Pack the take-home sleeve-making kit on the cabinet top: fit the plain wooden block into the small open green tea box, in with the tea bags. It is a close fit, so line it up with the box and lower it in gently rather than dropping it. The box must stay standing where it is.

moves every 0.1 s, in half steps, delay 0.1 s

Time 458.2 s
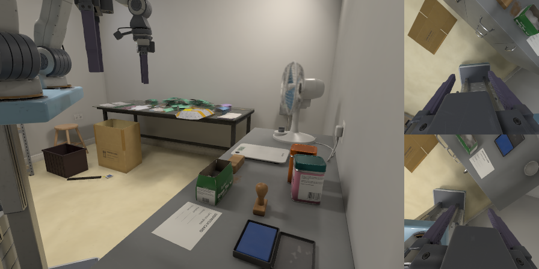C516 R448502367500600500532500405080e385410392 L446512468500600500532500405080e382415477

hold
R513504513500498500500
R536510533500494498500
R561520557501490496500
R580526574503486495500
R589532584503482495500
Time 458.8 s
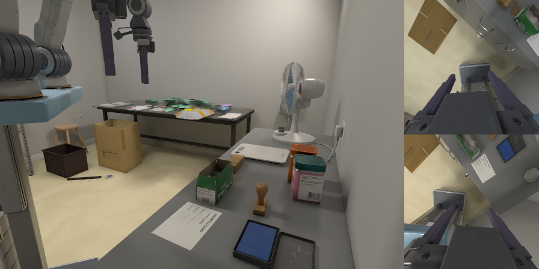C516 R455504373501600500536500407080e388410391 L446512468500600500532500405080e382415477

R593536587504480493500
R593538587504478493500
R593540587504478493500
R593544587504476493500
R593548587506476491500
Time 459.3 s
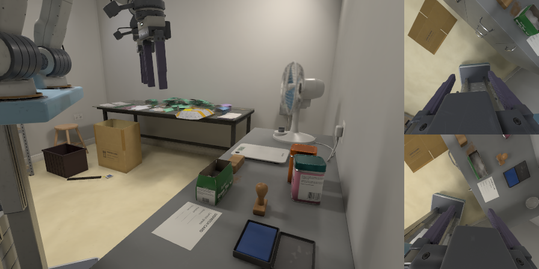C516 R475512392505600503550500413080e405413391 L446512468500600500532500405080e382415477

R591550585506474491500
R590552582506474491500
R588556582506474491500
R586560581508474492500
R582566580508472492500
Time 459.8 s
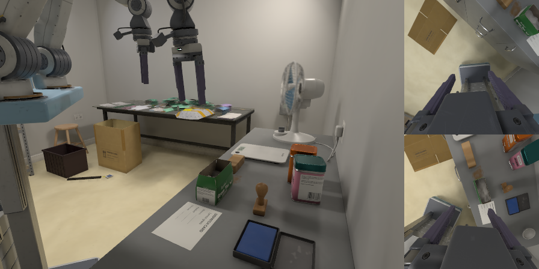C516 R495523410509599508566500425080e425421397 L446512468500600500532500405080e382415477

R583570578508472492500
R577576575508472494500
R576582571508472494500
R569590565508472494500
R564596562508474494488
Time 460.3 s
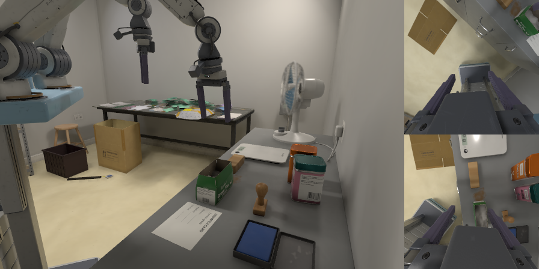C516 R512540427511598516580501440080e443435404 L446512468500600500532500405080e382415477

R557602556508476494500
R550610548508478494500
R539608538507482495500
R527602525505488497500
R517584514
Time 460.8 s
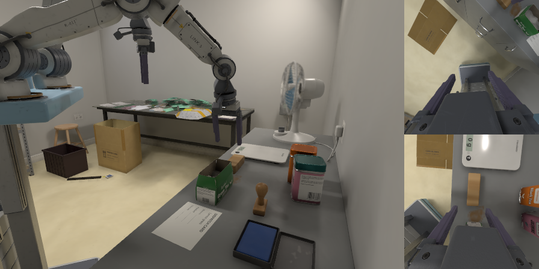C516 R523563438511597523589500455068e457456409 L446512468500600500532500405080e382415477

R508566508
R505546505
R502530502
R500516500
hold
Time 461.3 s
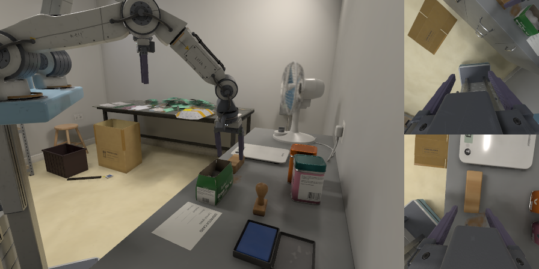C516 R525575440511597523590500456068e461468411 L446512468500600500532500405080e382415477

hold
R500504498
R500518498
R498534498
R498538498
R498532498
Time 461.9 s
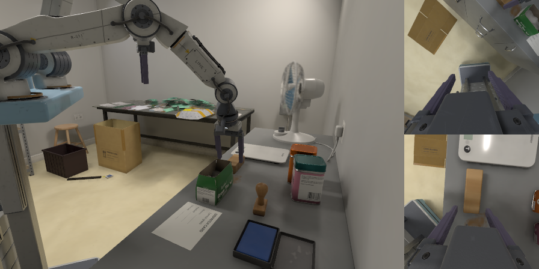C516 R525578439511597523590500456068e462470411 L446512468500600500532500405080e382415477

R500522498
R500516500
hold
hold
hold
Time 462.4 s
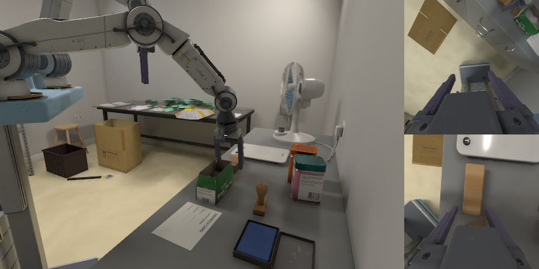C516 R525583439511597523590500456068e463474411 L446512468500600500532500405080e382415477

R500500500500500500465
hold
hold
hold
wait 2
R498482498
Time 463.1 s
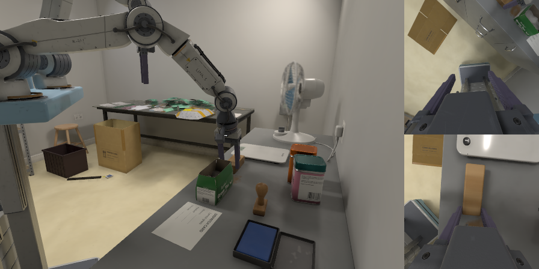C516 R525583439511597524590500456044e463474411 L446512468500600500532500405080e382415477

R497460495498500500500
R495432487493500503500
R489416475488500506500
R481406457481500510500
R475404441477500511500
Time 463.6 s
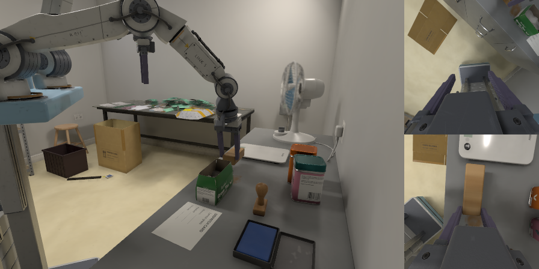C516 R523572436509598519590500456044e461467411 L446512468500600500532500405080e382415477

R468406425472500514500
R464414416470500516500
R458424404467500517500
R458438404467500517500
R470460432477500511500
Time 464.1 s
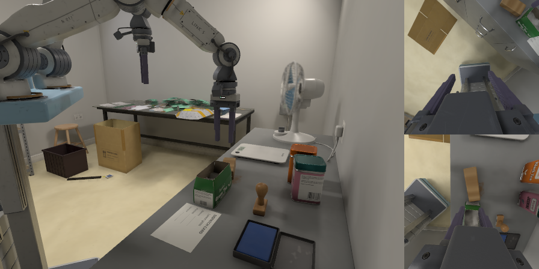C516 R516553419499600498590500456033e455453408 L446512468500600500532500405080e382415477

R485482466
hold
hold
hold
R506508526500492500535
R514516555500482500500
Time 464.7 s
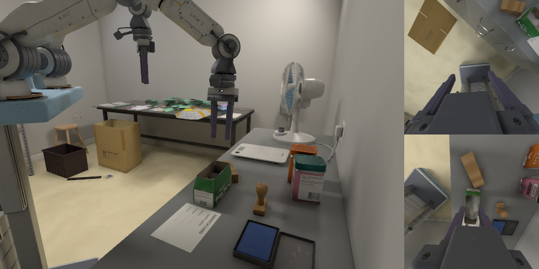C516 R513550412496599490590500456033e453450406 L446512468500600500532500405080e382415477

R519528580502470500500
R521536589502464500500
R521542587502460498500
R522548583502460498500
R520554574502458498500
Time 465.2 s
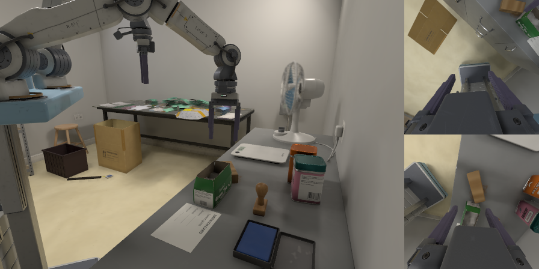C516 R517555428497600490597500475068e456458414 L446512468500600500532500405080e382415477

R517560568502460500500
R514566556500464500500
R511568543500470498500
R508560527500480498500
R505550515
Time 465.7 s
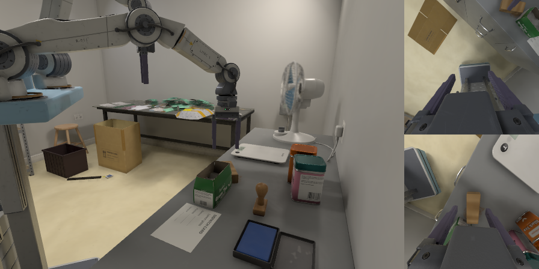C516 R520569442500600491600500504068e459474423 L446512468500600500532500405080e382415477

R503534507502496500500
R502522502
R502510500
hold
hold
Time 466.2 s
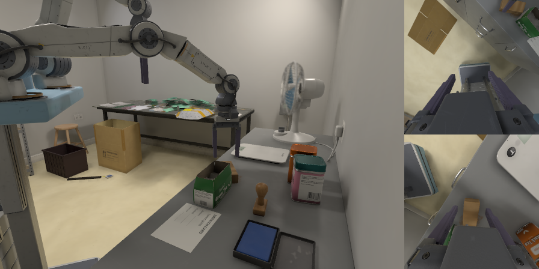C516 R521576444500600492600500509068e460480424 L446512468500600500532500405080e382415477

hold
R500518500
R500534502
R498542502
R500534502
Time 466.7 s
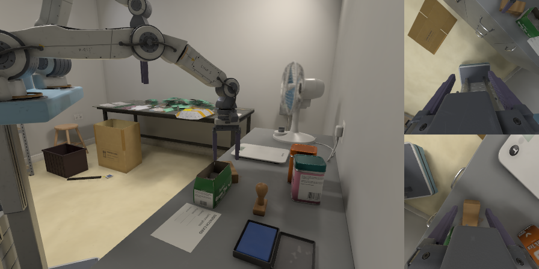C516 R521580444500600492600500509068e460483424 L446512468500600500532500405080e382415477

R500518500
hold
hold
R500500500500500500465
hold
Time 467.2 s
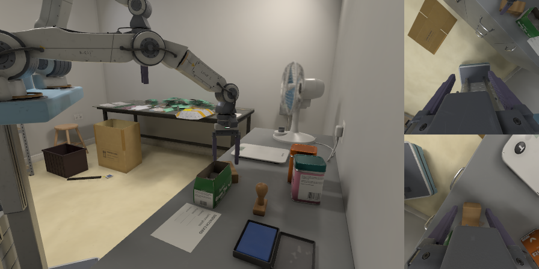C516 R521583444501600492600500509068e460486424 L446512468500600500532500405080e382415477

hold
hold
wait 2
R502478502
R503454507
R506418510
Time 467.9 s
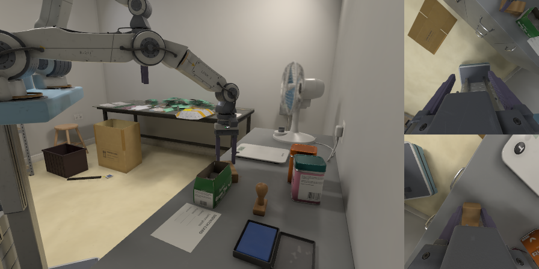C516 R521582444500600492600500509044e460486424 L446512468500600500532500405080e382415477

R505396507
R504376499506506499500
R500368490514514501500
R493370468527524500500
R484382445537532500500
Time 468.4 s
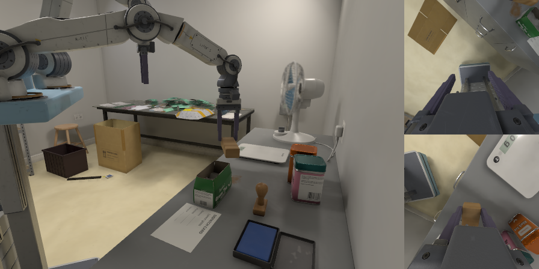C516 R522558444501600497600500504044e458470422 L446512468500600500532500405080e382415477

R477406421544536498500
R472432407548540495500
R470460399549540491500
R471482395548542488500
R476502400542538489500
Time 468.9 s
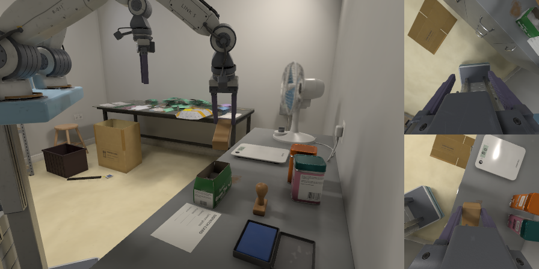C516 R517541426508595530597499476044e450444402 L446512468500600500532500405080e382415477

R480514415533532489500
R486520435523522491500
R488520454514514493500
R492516472507508497500
R495510485
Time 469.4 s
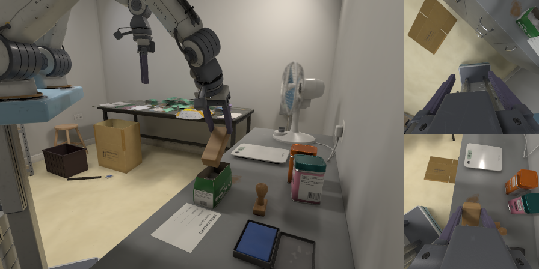C516 R513544411523586547590499457044e446438387 L446512468500600500532500405080e382415477

R499504494
hold
hold
hold
R498508500
R498520498502500498500
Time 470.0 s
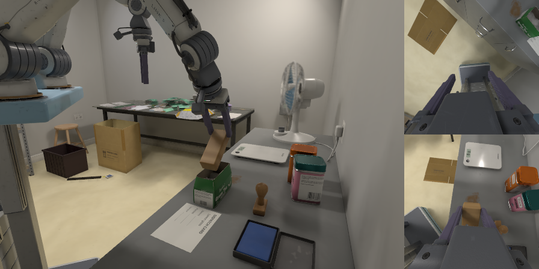C516 R513545409523585547590500456044e447439385 L446512468500600500532500405080e382415477

R497536495
R497548493
R495558493
R495564493
R496562491
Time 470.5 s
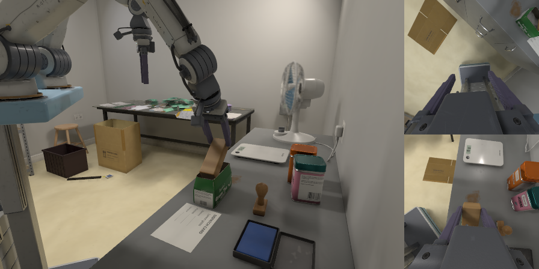C516 R513553408523585548590500456044e450443384 L446512468500600500532500405080e382415477

R496556491
R495546493
R497538495
R499528496
R498520498
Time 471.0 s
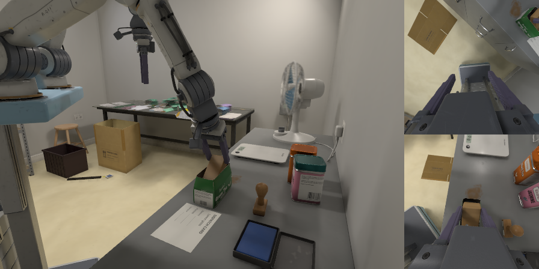C516 R512565407524585548590500456044e455451382 L446512468500600500532500405080e382415477

hold
R500504500
hold
hold
R498502500500500500500
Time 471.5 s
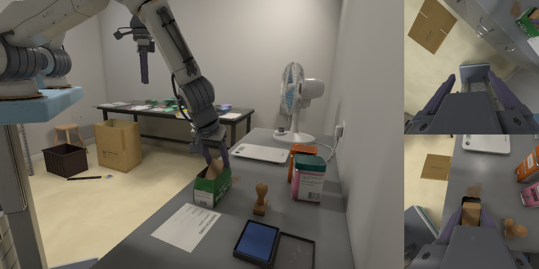C516 R512567407523585547590500456044e456453382 L446512468500600500532500405080e382415477

hold
hold
R500500500
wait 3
R500500500500500500510
hold
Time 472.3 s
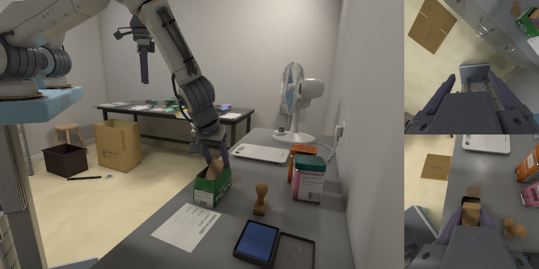C516 R512567406523585547590500456044e456453382 L446512468500600500532500405080e382415477

hold
hold
R500498500
R497484497
R495464495
R490452481
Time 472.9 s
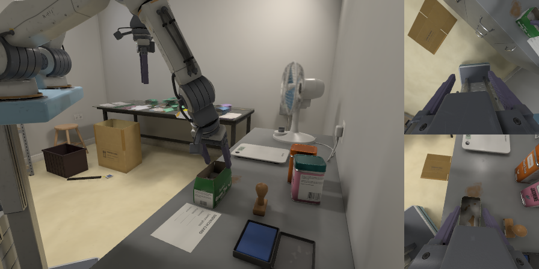C516 R512567406523585547590500456054e456452382 L446512468500600500532500405080e382415477

R484454470
R484470470
R490484481
R497494495
hold
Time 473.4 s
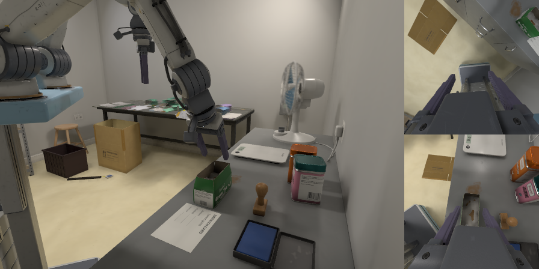C516 R509559402523585547590500456054e451446380 L446512468500600500532500405080e382415477

hold
R489498475496500501486
R475496449489500504476
R459502419484500507500
R454512407481500510500
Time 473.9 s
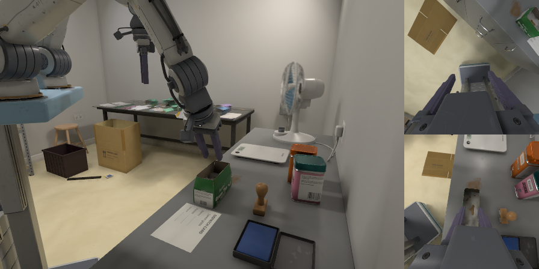C516 R507559396522587544590500456030e450445378 L446512468500600500532500405080e382415477

R455540408479500512500
R463562420479500512500
R473584447481498510500
R486592470484500509500
R495584493488500506500
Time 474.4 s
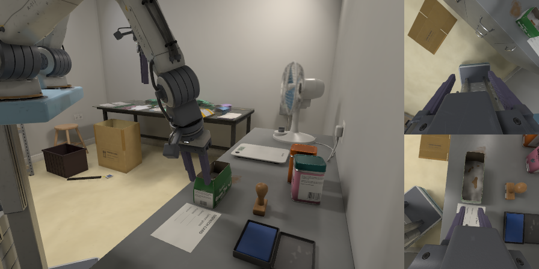C516 R499570380515594532590500456030e450447372 L446512468500600500532500405080e382415477

R502566509
R509542516
R509522523
R511508523
R511502523
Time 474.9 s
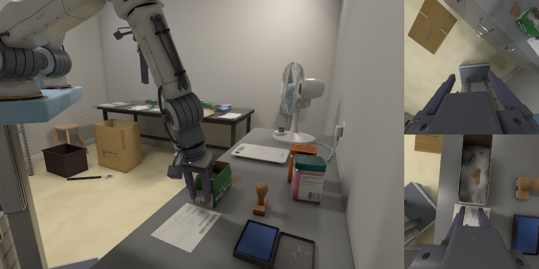C516 R499581382513595528590500456030e456456373 L446512468500600500532500405080e382415477

R510500519
R508500518
R505500513
R504500509
hold
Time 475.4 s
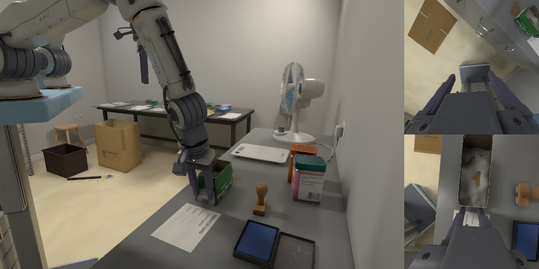C516 R501581386513595528590500456030e457457376 L446512468500600500532500405080e382415477

hold
hold
R494486488
R489468477500500500525
R485434468
R483406467500500500540
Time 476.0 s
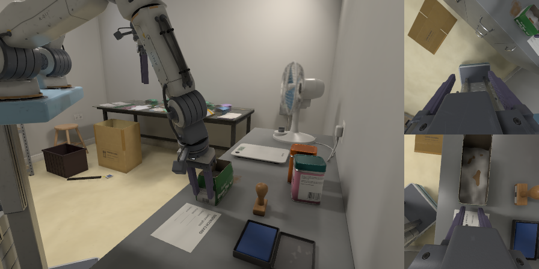C516 R501579384514595528590500456035e456455375 L446512468500600500532500405080e382415477

R486382472500500500525
R488376479
R493390486
R495412493
R497446495
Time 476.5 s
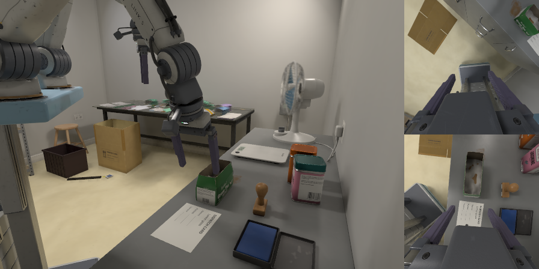C516 R498556379514595528590500456080e444439374 L446512468500600500532500405080e382415477

hold
hold
hold
hold
hold
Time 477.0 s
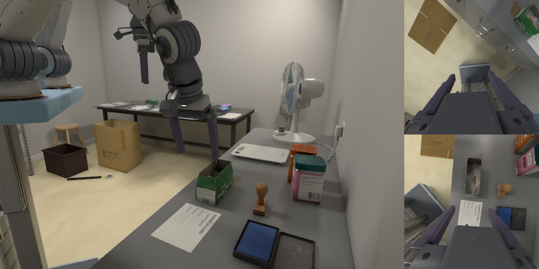C516 R498549378514595528590500456080e441435375 L446512468500600500532500405080e382415477

hold
hold
hold
hold
hold
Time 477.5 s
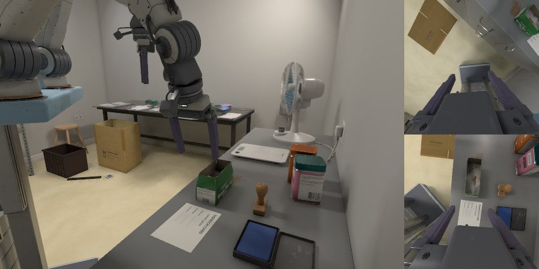C516 R498549378514595528590500456080e441435375 L446512468500600500532500405080e382415477

done
